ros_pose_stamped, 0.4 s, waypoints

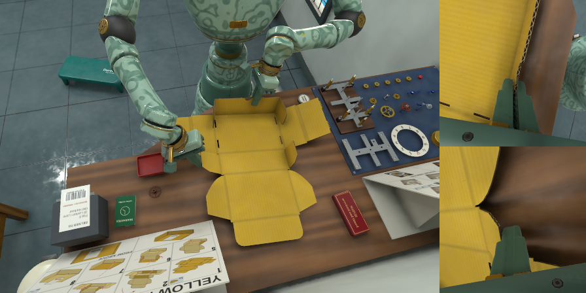R 577 -175 55, 19 41 -89, 8 -91 -40, 0. L 378 31 67, 23 -24 -95, -97 -3 -22, 3. Base. Camera 867 -164 757, -43 7 -90, 12 99 2
right_pose: {position: {x: 0.5774, y: -0.1745, z: 0.0545}, orientation: {x: -0.973, y: -0.021, z: -0.100, w: 0.207}}
right_gripper: {position: 0.0000}
left_pose: {position: {x: 0.3778, y: 0.0309, z: 0.0666}, orientation: {x: 0.700, y: -0.695, z: 0.166, w: 0.005}}
left_gripper: {position: 0.0027}
base: {forward: 0.0000, left: 0.0000, turn_left: 0.000}

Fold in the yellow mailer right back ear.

right_pose: {position: {x: 0.5777, y: -0.1299, z: 0.0566}, orientation: {x: -0.973, y: -0.023, z: -0.100, w: 0.207}}
right_gripper: {position: 0.0003}
left_pose: {position: {x: 0.3778, y: 0.0237, z: 0.0580}, orientation: {x: 0.697, y: -0.705, z: 0.125, w: -0.032}}
left_gripper: {position: 0.0000}
base: {forward: 0.0000, left: -0.0001, turn_left: 0.000}
